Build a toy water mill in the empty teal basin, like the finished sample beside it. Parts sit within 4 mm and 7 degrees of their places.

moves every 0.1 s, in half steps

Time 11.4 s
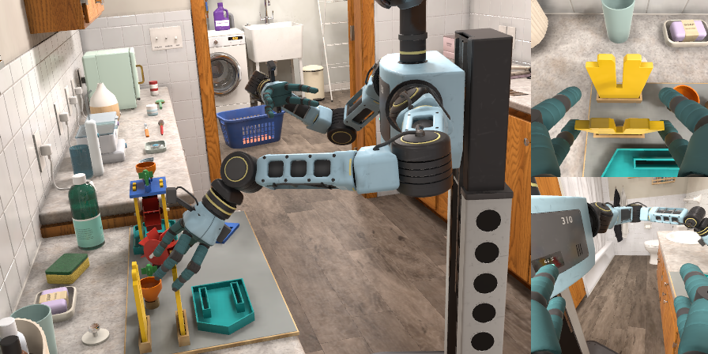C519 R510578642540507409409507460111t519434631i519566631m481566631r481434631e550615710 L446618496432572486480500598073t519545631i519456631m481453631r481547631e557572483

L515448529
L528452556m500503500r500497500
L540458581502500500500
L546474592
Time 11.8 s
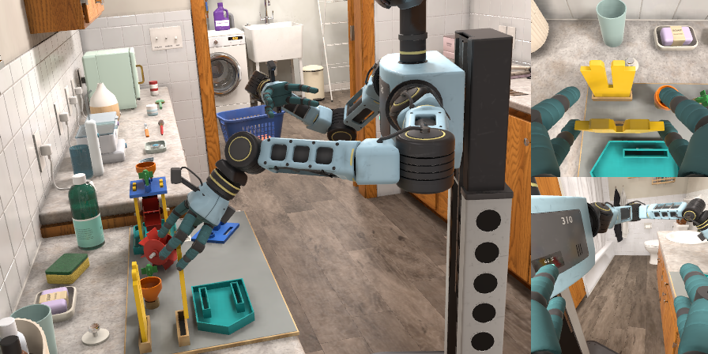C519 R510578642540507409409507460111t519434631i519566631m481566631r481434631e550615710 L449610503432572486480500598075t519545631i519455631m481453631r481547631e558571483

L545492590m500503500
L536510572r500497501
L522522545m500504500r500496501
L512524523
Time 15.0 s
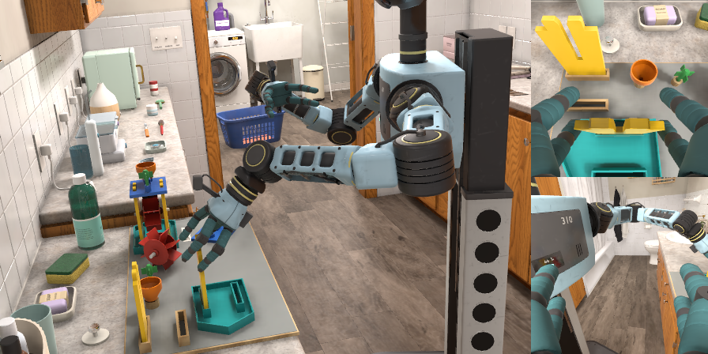C519 R510578642540507409409507460111t519434631i519566631m481566631r481434631e550615710 L455619516431571487481500598079t519548631i519452632m481453631r481547631e558572483

Lm500492501r500508501
Lm500493500r500507500
L502498500
Lr500502499
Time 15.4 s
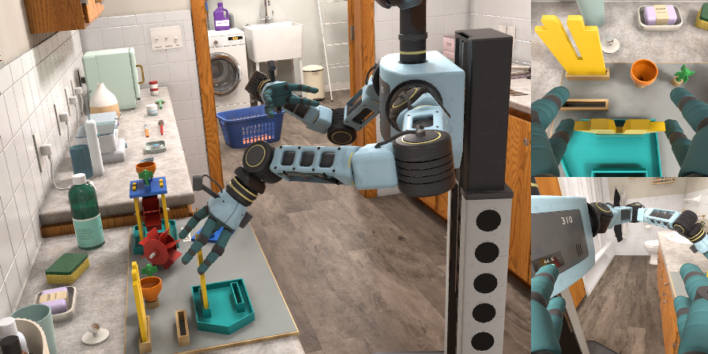C519 R510578642540507409409507460111t519434631i519566631m481566631r481434631e550615710 L455620516431571487481500598096t519556631i519444632m481445632r481555632e558572483

hold
hold
hold
hold
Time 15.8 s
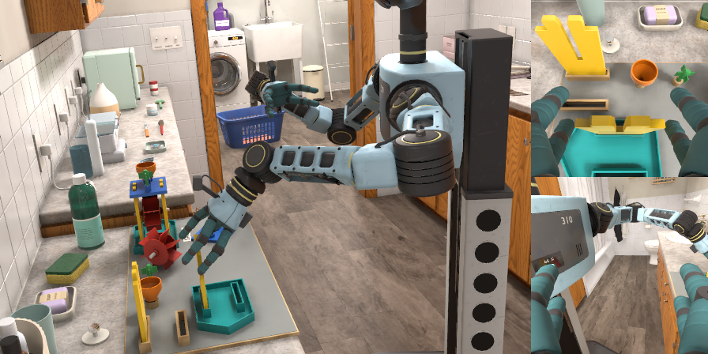C519 R510578642540507409409507460111t519434631i519566631m481566631r481434631e550615710 L455620516431571487481500598096t519556631i519444632m481444632r481556631e558572483

hold
hold
hold
hold
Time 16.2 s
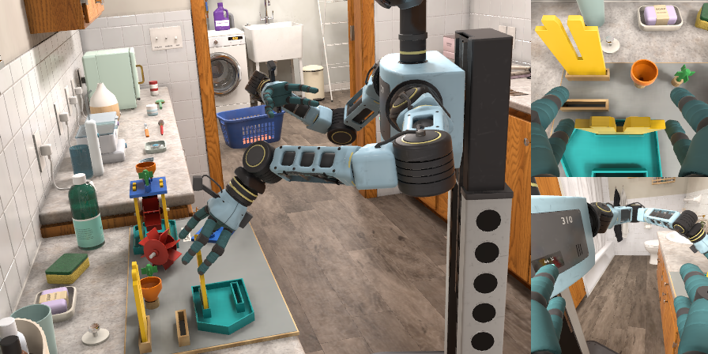C519 R510578642540507409409507460111t519434631i519566631m481566631r481434631e550615710 L455620516431571487481500598096t519556631i519444632m481444632r481556631e558572483

L516488503t500501500m500499499r500501500
L530476505
L539460507i500499500
L536448505m500499500r500501500
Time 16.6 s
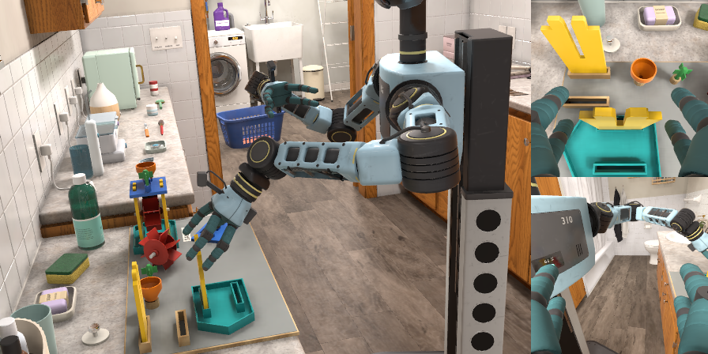C519 R510578642540507409409507460111t519434631i519566631m481566631r481434631e550615710 L457618516431571486481500598097t519557631i519444632m481444631r481556631e560570483

L503438492
L462434473
L429452442
L413478419
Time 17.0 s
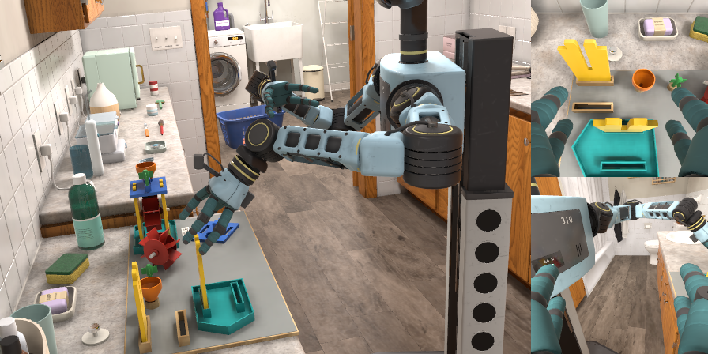C519 R510578642540507409409507460111t519434631i519566631m481566631r481434631e550615710 L455608513431571487481500598098t519557631i519443631m481443631r481557631e559570483

L414506405500498500500
L422524404
L437532421
L453532445e466516510
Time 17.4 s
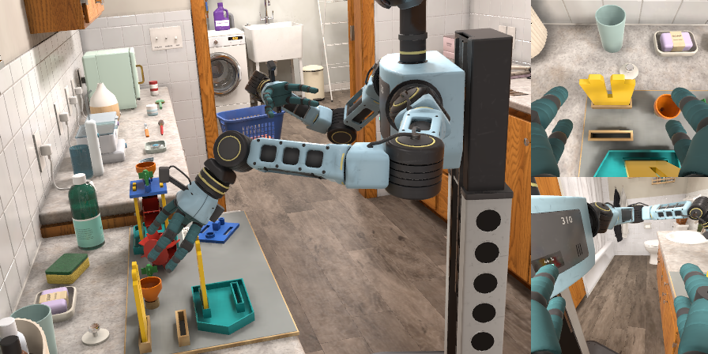C519 R510578642540507409408507460111t519434631i519566631m481566631r481434631e550615710 L443609500432572487481500598098t519557631i519443631m481443631r481557631e553574485

L471524468
hold
hold
hold
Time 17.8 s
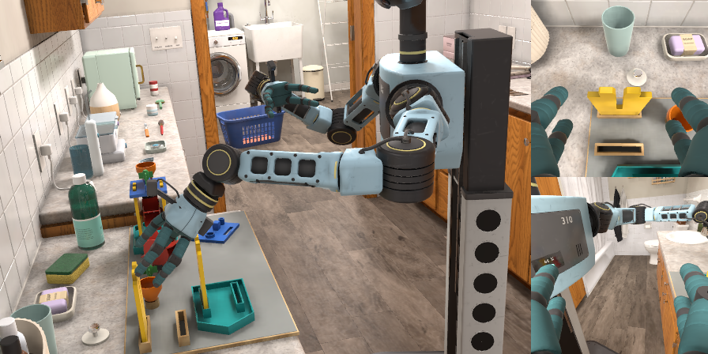C519 R510578642540507409409507460111t519434631i519566631m481566631r481434631e550615710 L438613495432572486480500598098t519557631i519443631m481443631r481557631e551575485

hold
L502498502
hold
hold
L502496502
hold
L502496502
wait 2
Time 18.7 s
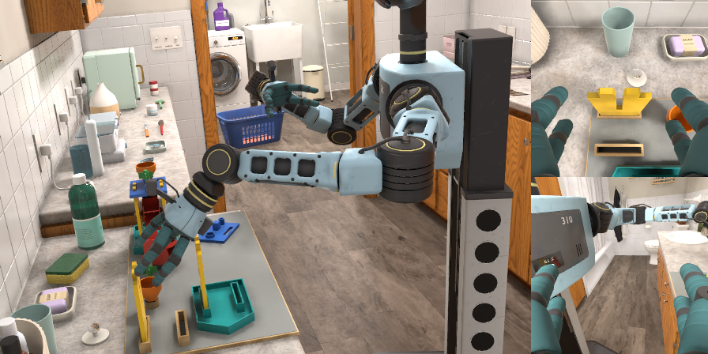C519 R510578642540507409409507460111t519434631i519566631m481566631r481434631e550615710 L438613495431571486480500598098t519557631i519443631m481443631r481557631e550575485

L490508500
L476518498
L464530495
L457536492
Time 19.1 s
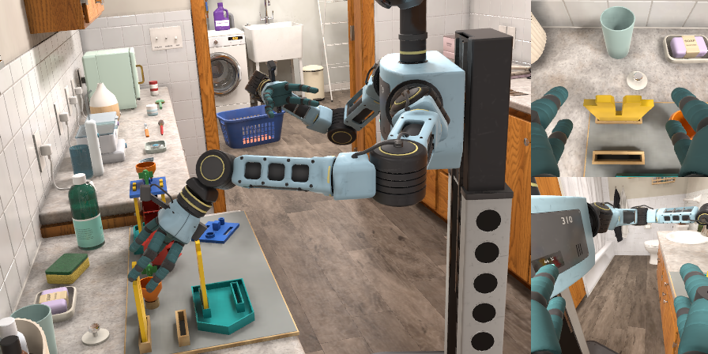C519 R510578642540507409409507460111t519434631i519566631m481566631r481434631e550615710 L434616494432572486480500598098t519557631i519443631m481443631r481557631e548577487

L461534493500500500500
L467528494
L480518496
hold
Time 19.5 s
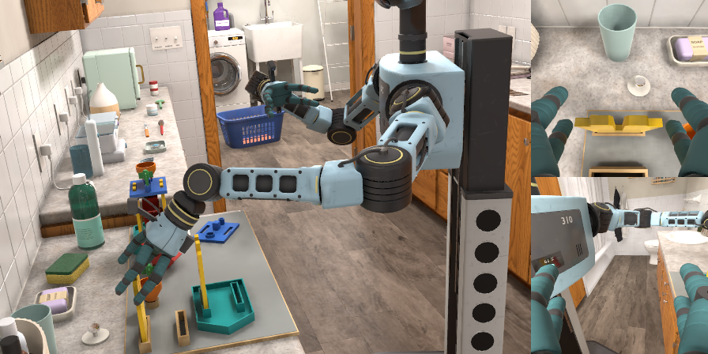C519 R510578642540507409409507460111t519434631i519566631m481566631r481434631e550615710 L429620493432572486480500598098t519557631i519443631m481443631r481557631e543580489

hold
hold
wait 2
Lt500494500i500505500m500506500r500494500
Lt500488500i500511500m500512500r500488500
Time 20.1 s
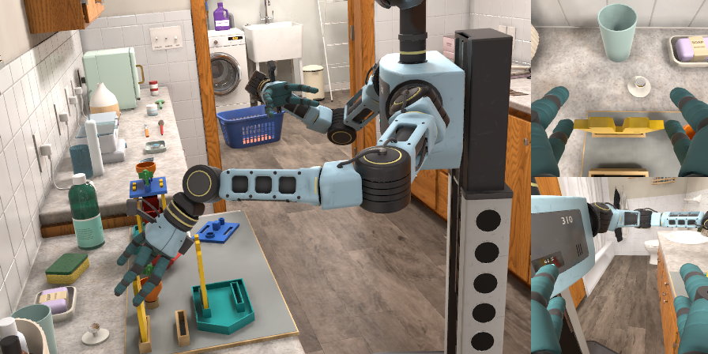C519 R510578642540507409409507460111t519434631i519566631m481566631r481434631e550615710 L429621493432572486480500598092t519554631i519445632m481445631r481555631e542580489

hold
Lt500493501i500512501m500513501r500487501
Lt500498500i500502500m500503500r500497500
Lt500492500i500510500m500513500r500487500
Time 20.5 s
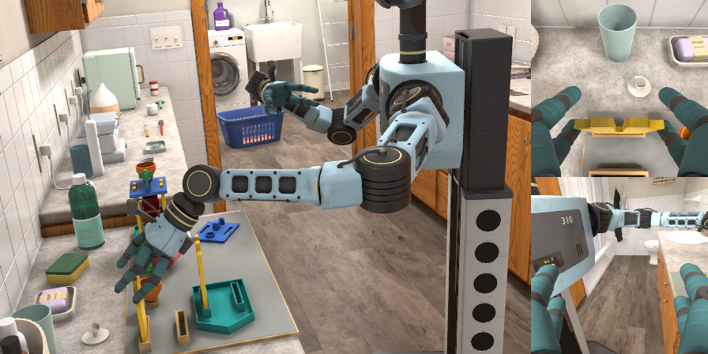C519 R510578642540507409409507460111t519434631i519566631m481566631r481434631e550615710 L429621493432572486480500598073t519545632i519455632m481453631r481546631e542580489

L502496502t500484499i500523498m500526498r500474498
L502484502t500502500i500498499m500501500r500499500
L502472502
L502460502
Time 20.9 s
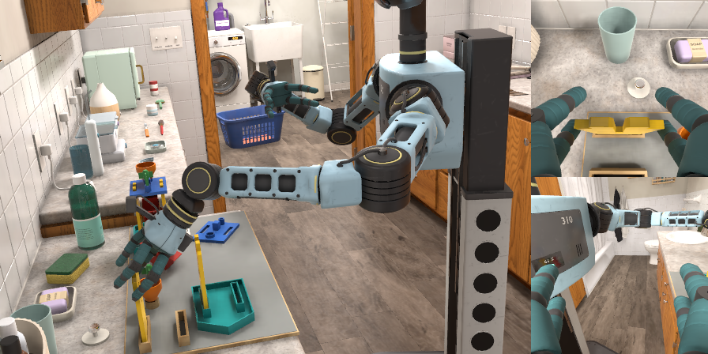C519 R510578642540507409409507460111t519434631i519566631m481566631r481434631e550615710 L428619493432572486480500598065t519542632i519461631m481453631r481547631e542580489

L504450503r500499500
L515436507m500502500
L528418513r500498500
L546398525m500503500
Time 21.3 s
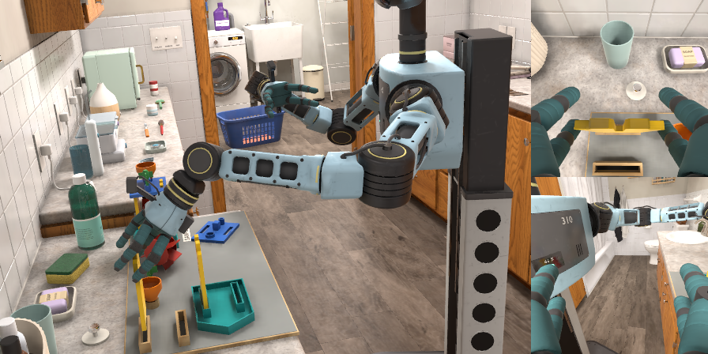C519 R510578642540507409409507460111t519434631i519566631m481566631r481434631e550615710 L430609494431571486480500598074t519545632i519455631m481453631r481547631e543578489

L563388534
L576380540r500497500
L585380546m500503500
L591382549
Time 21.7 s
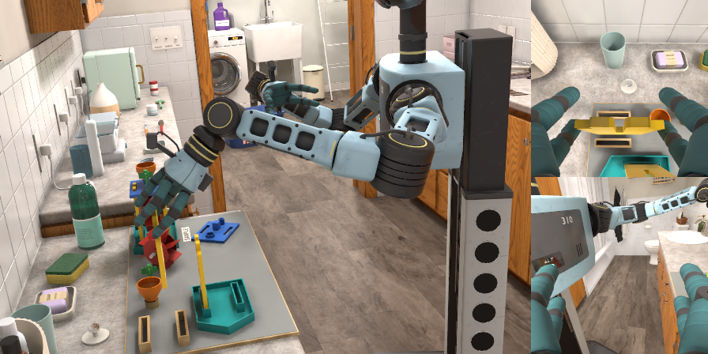C519 R510578642540507409409507460111t519434631i519566631m481566631r481434631e550615710 L441591500431571486480500598074t519545632i519455631m481453631r481547631e549573486

L596392552
L604426556m500504500r500496500
L607468558
L599528557
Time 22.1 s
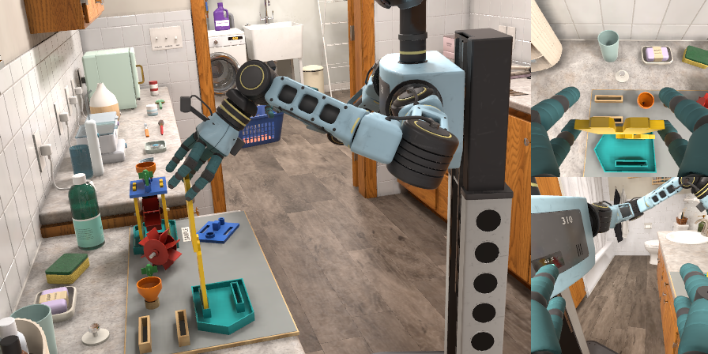C519 R510578642540507409409507460111t519434631i519566631m481566631r481434631e550615710 L457580508431571486480501598074t519545632i519455631m481454631r481547631e557568483

L586576554m500504500r500496500
L570612552
L558628547r500495500
L548626539m500505500e533494498
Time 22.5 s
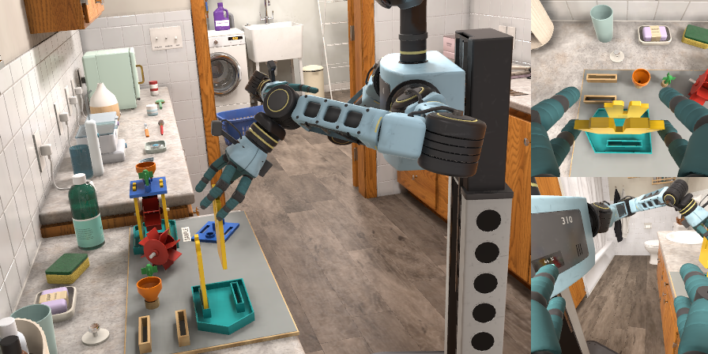C519 R510578642540507409409507460111t519434631i519566631m481566631r481434631e550615710 L466594515431571485480501598074t519545632i519455631m481454631r481547631e568565482

L539614532
L527592521
L518570513
L509542508
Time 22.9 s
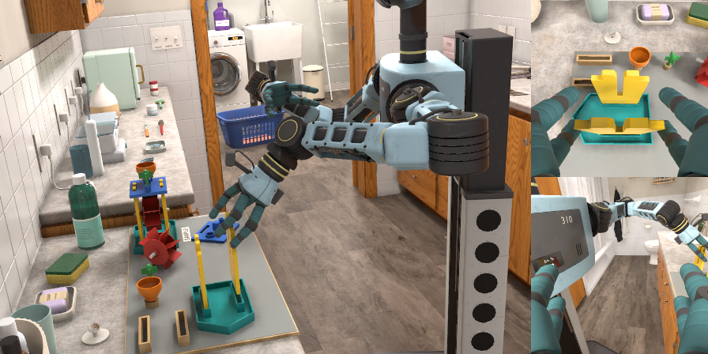C519 R510578642540507409409507460111t519434631i519566631m481566631r481434631e550615710 L471610519431571486480500598074t519545632i519455631m481454631r481546631e570565482

hold
Lr500494500
Lm500506500
Lr500494501
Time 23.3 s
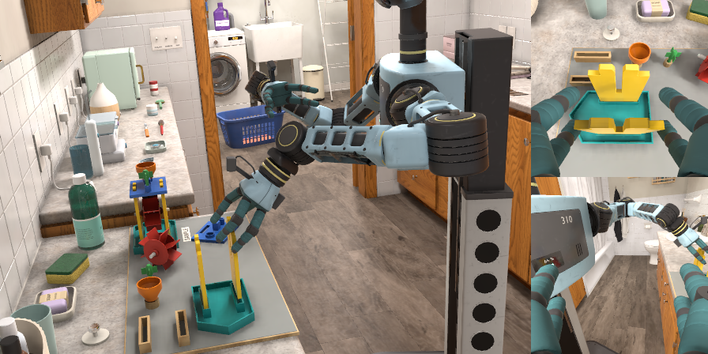C519 R510578642540507409409507460111t519434631i519566631m481566631r481434631e550615710 L471613519432572486480500598074t519545632i519455631m481454631r481546631e570565482

hold
hold
Lm500506501
L502498498
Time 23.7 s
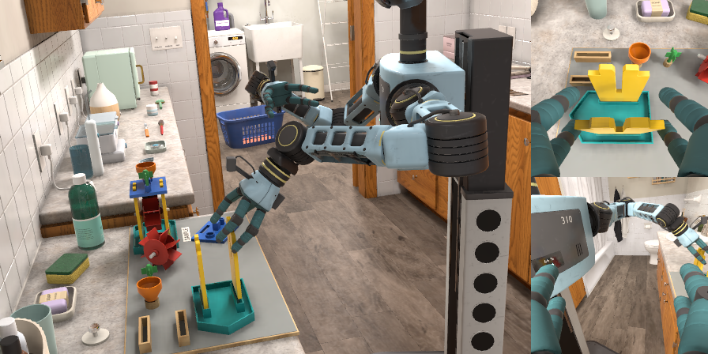C519 R510578642540507409409507460111t519434631i519566631m481566631r481434631e550615710 L471613519432572486480500598074t519545632i519455631m481454631r481546631e570565482

Lr500493500
hold
hold
Lm500507500
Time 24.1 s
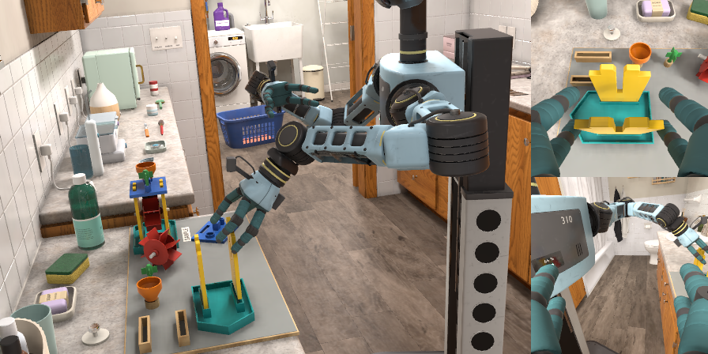C519 R510578642540507409409507460111t519434631i519566631m481566631r481434631e550615710 L471613519432572486480500598074t519545632i519455631m481453631r481546631e570565482

hold
Lr500493500
hold
hold
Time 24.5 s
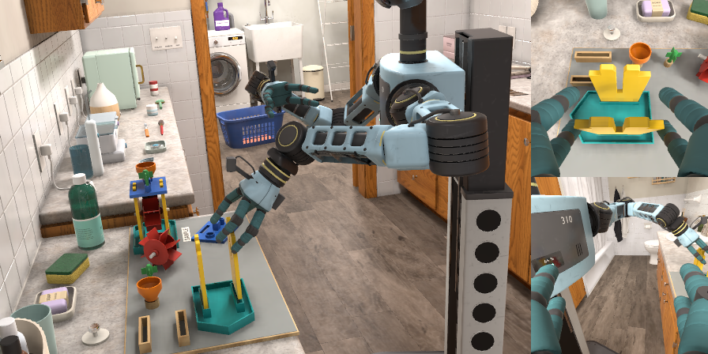C519 R510578642540507409409507460111t519434631i519566631m481566631r481434631e550615710 L471613519432572486480500598074t519545632i519455631m481454631r481546631e570565482

L502500502m500508500
L502504502
L502508502
L502512500
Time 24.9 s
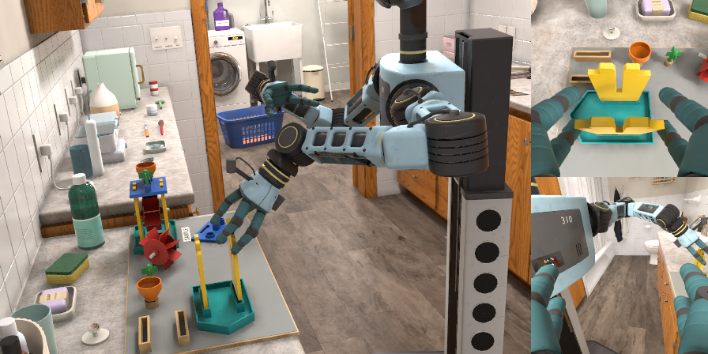C519 R510578642540507409409507460111t519434631i519566631m481566631r481434631e550615710 L471614519432572486480500598074t519545632i519455631m481454631r481546631e570565482

L502516500
L502522500r500492500
L504526501
L504528501
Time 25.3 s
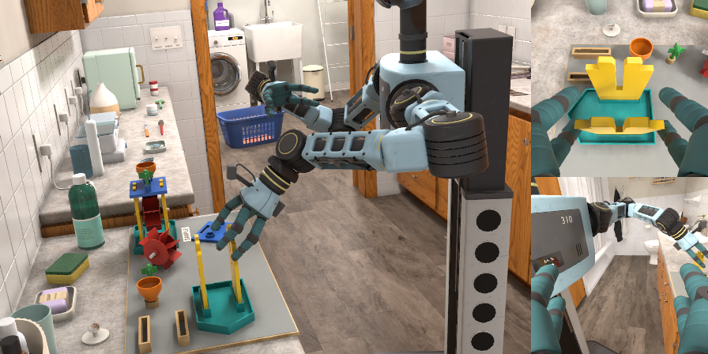C519 R510578642540507409409507460111t519434631i519566631m481566631r481434631e550615710 L471617519432572486480500598074t519545632i519455631m481454631r481546631e570565482

L504522501m500508500
hold
hold
hold
Lt500502500i500498500m500507500r500494500
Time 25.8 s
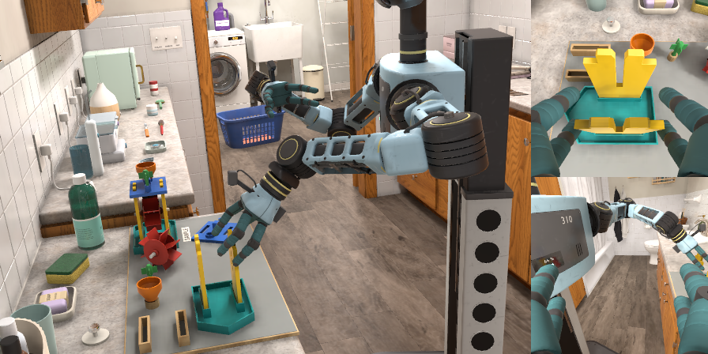C519 R510578642540507409409507460111t519434631i519566631m481566631r481434631e550615710 L471619519431572486480500598075t519545632i519454631m481454631r481546631e569566482

Lt500511500i500489500m500497501r500504501
Lm500495501r500506501
Li500492500m500493501r500507501
Lm500493500r500506500
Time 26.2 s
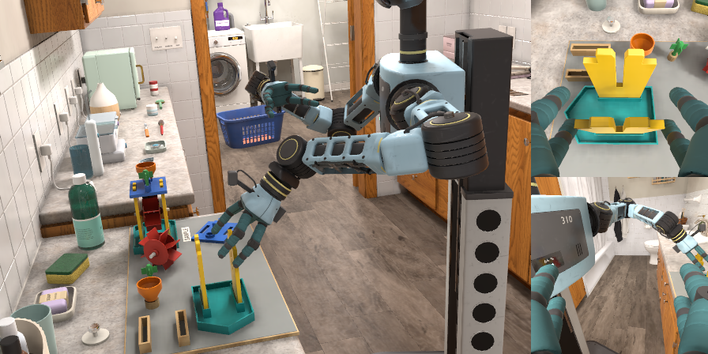C519 R510578642540507409409507460111t519434631i519566631m481566631r481434631e550615710 L471619519432572486480500598095t519556632i519445631m481448632r481552632e569566482

Lm500495499r500504499
Lr500503499
Lm500498499
hold
hold
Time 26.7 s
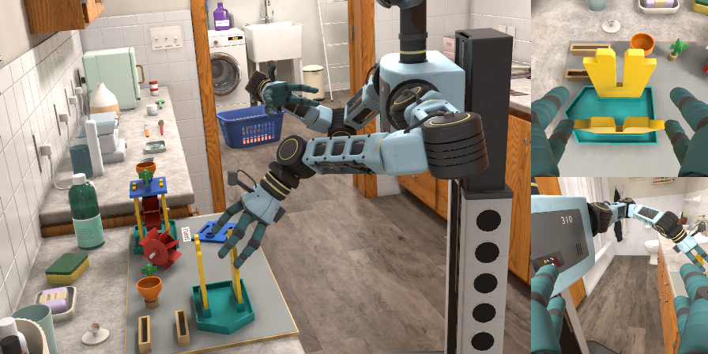C519 R510578642540507409409507460111t519434631i519566631m481566631r481434631e550615710 L471619519432572486480500598096t519556632i519444631m481444631r481556631e569566482

hold
hold
L506482503
L511464504
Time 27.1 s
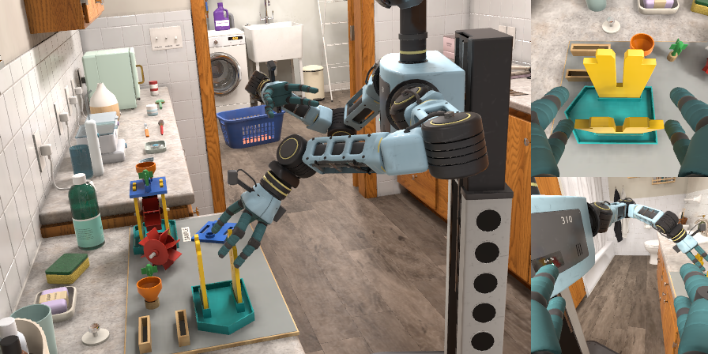C519 R510578642540507409409507460111t519434631i519566631m481566631r481434631e550615710 L471619519432572486480500598096t519556632i519444631m481444631r481556631e569566482

L515448509504498499500
L517442517509494498500
L517444538520488493500
L515450560528480489500
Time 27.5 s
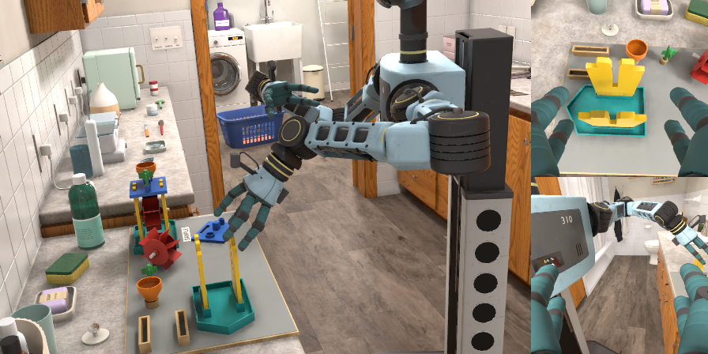C519 R510578642540507409409507460111t519434631i519566631m481566631r481434631e550615710 L473610522433573488477495597096t519556632i519444631m481444631r481556631e571564482

L509458581537476488500
L501464592541472487500
L488472597543472488500
L474480597545470490500
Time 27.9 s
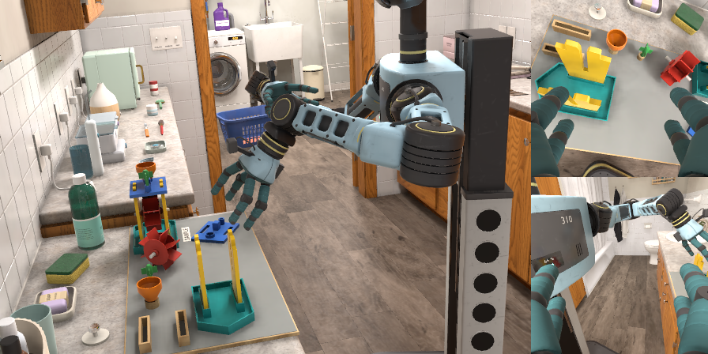C519 R510578642540507409409507460111t519434631i519566631m481566631r481434631e550615710 L474605534439579494464479591096t519556632i519444631m481444631r481556631e560569483

L459490592544470492500
L444498585546470494500
L433506575546472494500
L425514565545472496500
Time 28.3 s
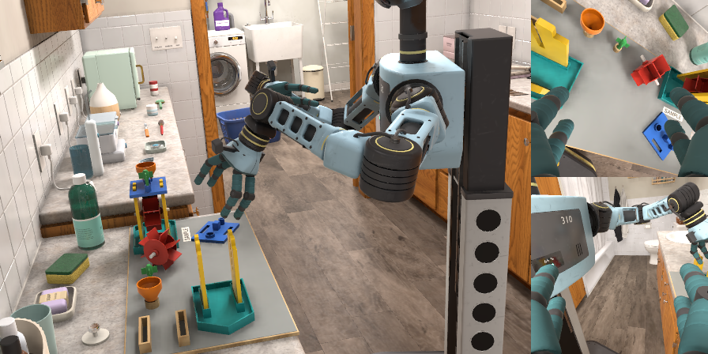C519 R510578642540507409409507460111t519434631i519566631m481566631r481434631e550615710 L466605548443582504449461576096t519556632i519444631m481444631r481556631e545575488

L418524556547472500500
L416534548546470502500e449530533
L417546540546470504500e462530528
L422554535546470506500
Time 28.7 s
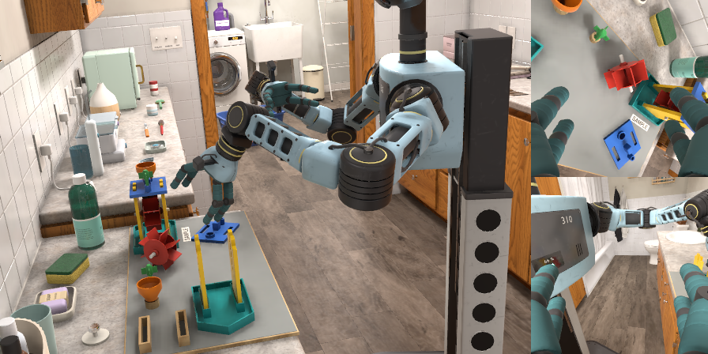C519 R510578642540507409408507460111t519434631i519566631m481566631r481434631e550615710 L451610557442580516437443553096t519556632i519444631m481444631r481556631e536580493

L432562528543472508500
L441564522539474509500
L456558516533478508500
L470548511525484509500
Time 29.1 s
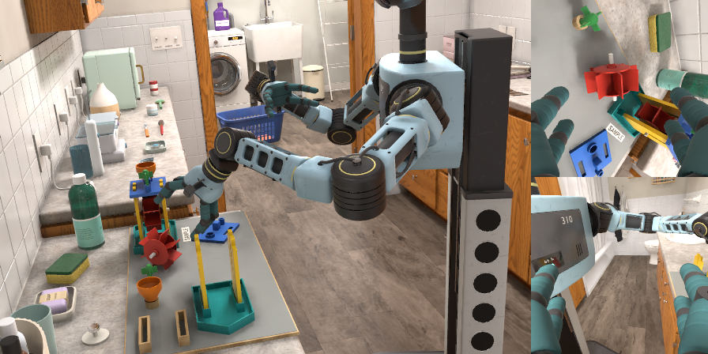C519 R510578642540507409408507460111t519434631i519566631m481566631r481434631e550615710 L443619561437574523433433533096t519556632i519444631m481444631r481556631e533585496

L483532505515490507500
hold
L500506500504498503500
hold
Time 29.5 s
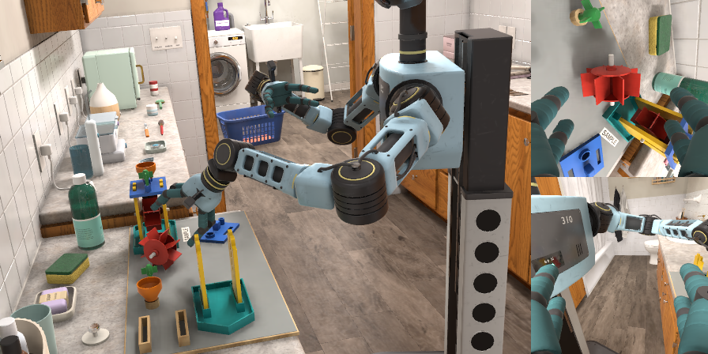C519 R510578642540507409409507460111t519434631i519566631m481566631r481434631e550615710 L440623561434571525434429525096t519556632i519444631m481444631r481556631e533588496

hold
L502498500
L500502500t500495499i500506500m500506500r500494500
L493520503t500489499i500512500m500513500r500488500
L484542507500498500500t500489500i500512500r500488500
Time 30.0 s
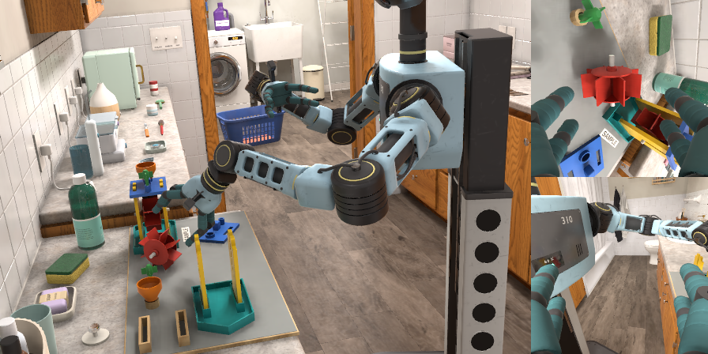C519 R510578642540507409409507460111t519434631i519566631m481566631r481434631e550615710 L440623561434571525434429525086t519551631i519449631m481449631r481551631e534588496

L476556510t500488500i500511500m500512500r500488500
L472556511t500487500i500512500m500512500r500488500
L471548513t500488500i500512500m500512500r500488500
L473536511t500496500i500506500m500507500r500494500
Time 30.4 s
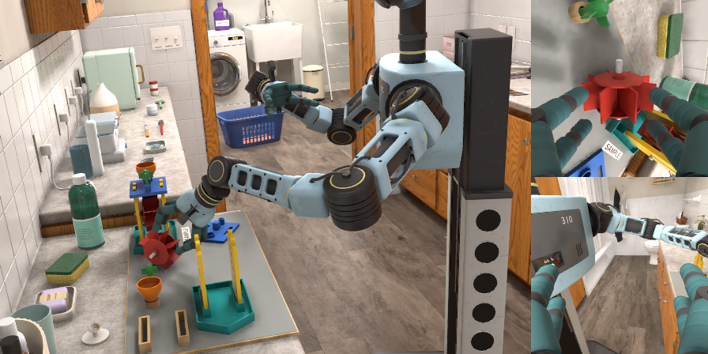C519 R510578642540507409409507460111t519434631i519566631m481566631r481434631e550615710 L435633563434571525434429525053t519534631i519464631m481465631r481535631e531592500

L482522509t500486498i500522496m500522496r500478496
L491512504t500496499i500506499m500506499r500494499
Lt500488498i500519496m500518496r500482496
Lt500505501i500493501m500492501r500508501
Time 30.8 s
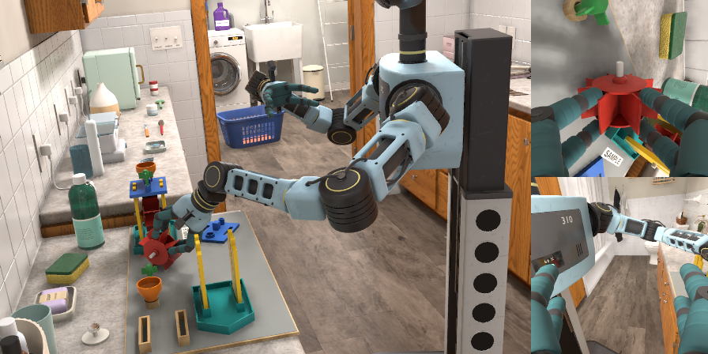C519 R510578642540507409409507460111t519434631i519566631m481566631r481434631e550615710 L433635564434571525434429525030t519525630i519478629m481478629r481523629e529593502

hold
L502498500502500500500t500508501i500488502m500488502r500511502
Lt500503500i500494501m500494501r500505501
Lt500501500i500498500m500498500
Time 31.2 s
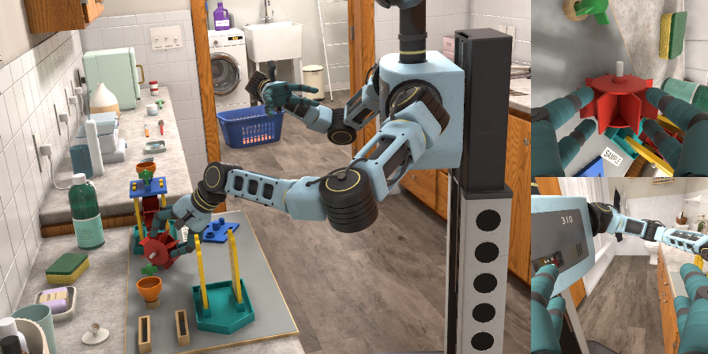C519 R510578642540507409409507460111t519434631i519566631m481566631r481434631e550615710 L433635564434570525434429524048t519532631i519468631m481467631r481533631e529593502

Lt500494500i500506500m500506500r500494500
Lt500497500i500504500m500504500r500495500
Lt500488497i500520495m500519495r500480495
Lt500495500i500505500m500505500r500495500
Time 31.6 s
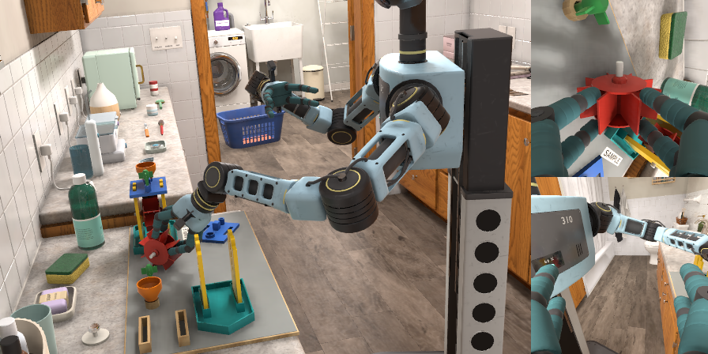C519 R510578642540507409409507460111t519434631i519566631m481566631r481434631e550615710 L433635564434570525434429524030t519524630i519478630m481477629r481522630e529593502

Li500504501m500504501r500496501
Lt500497500i500505499m500505499r500494499
Lt500486495i500523491m500522492r500477491
Lt500478491i500534482m500534483r500465482
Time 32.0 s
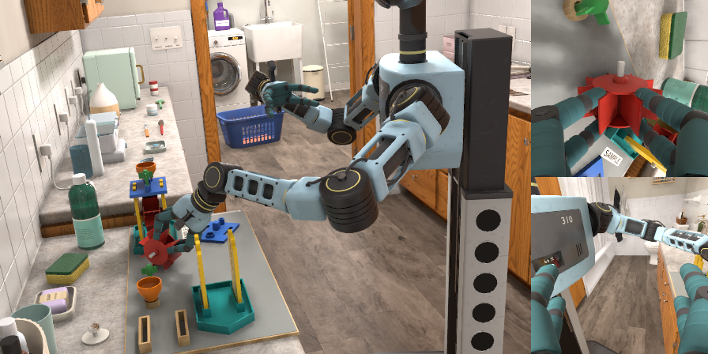C519 R510578642540507409409507460111t519434631i519566631m481566631r481434631e550615710 L433635564434570525434429524026t519522630i519480630m481479630r481520630e529593502

L502496500t500481493i500529486m500530486r500470485
L505480497500504500500t500484494i500526488m500526488r500473487
L508458489498510500500t500486495i500524490m500524490r500476489
L520432471496522497500t500487496i500522491m500522491r500477491
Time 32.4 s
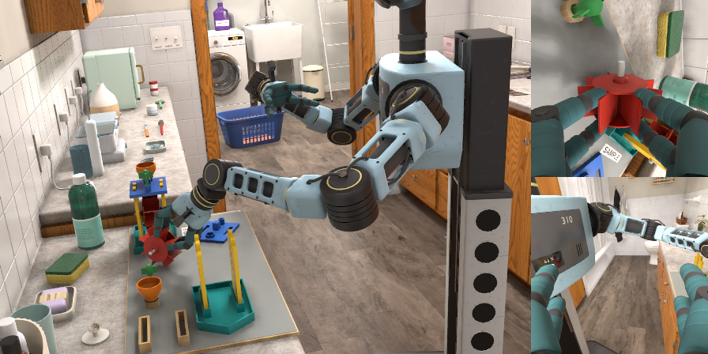C519 R510578642540507409409507460111t519434631i519566631m481566631r481434631e550615710 L433632563435571527434429526024t519521630i519480630m481479630r481520630e530593501

L529412454497534493500t500488496i500521491m500521491r500479491
L538400436496544491500t500489496i500520492m500520492r500479492
L546394427496550491500r500480492
L551394420495554493500
